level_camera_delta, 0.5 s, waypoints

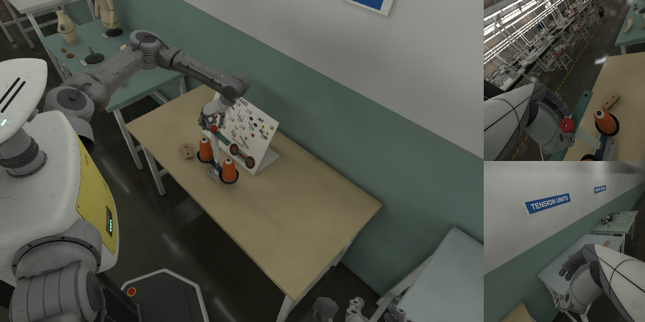R 226 553 132, 28 65 71, 93 0 -37, 36, tips 14 24 134, 26 77 136, 7 77 135, -11 43 71. L -122 862 913, 1 100 0, 99 -1 14, 32, tips 14 -25 134, 25 -73 135, 8 -74 135, -11 -46 61. Base. Camera 1192, 0 77 64, 100 0 0

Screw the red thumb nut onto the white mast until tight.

R500500501499500501500t500498500m500500500r500500500 L500500500500500500508t499502501i500495500m500496500r500502511 B500500500
